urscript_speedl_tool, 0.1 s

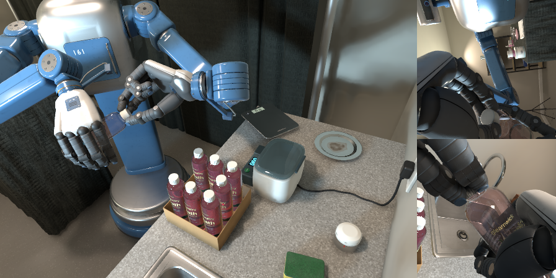R -314 478 520, 19 96 -22, 36 -28 -89, 0, tips 22 57 175, 30 71 177, 7 66 176, -17 70 173, -39 72 154. L -239 374 570, -86 40 -32, 44 27 -86, 18, tips 22 -47 176, 34 -85 177, 9 -87 178, -14 -57 90, -30 -56 81. Camera 749, -6 64 76, 100 10 0

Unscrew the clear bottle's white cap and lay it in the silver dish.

speedl(in_tool([0.000, 0.000, 0.000, 0.00, 0.00, 0.00]), a=5) # right
rq_move(255) # right
set_thumb([0.000, 0.000, 0.000]) # right
set_index([0.000, 0.000, 0.000]) # right
set_middle([0.000, 0.000, 0.000]) # right
set_ring([0.000, 0.000, 0.000]) # right
set_little([0.000, 0.000, 0.000]) # right
speedl(in_tool([0.000, 0.000, 0.000, -0.01, -0.02, -0.27]), a=5) # left
rq_move(250) # left
set_thumb([-0.004, 0.043, 0.019]) # left
set_index([-0.001, -0.019, 0.013]) # left
set_middle([0.005, -0.018, 0.016]) # left
set_ring([0.000, 0.001, -0.013]) # left
set_little([0.000, -0.003, -0.009]) # left
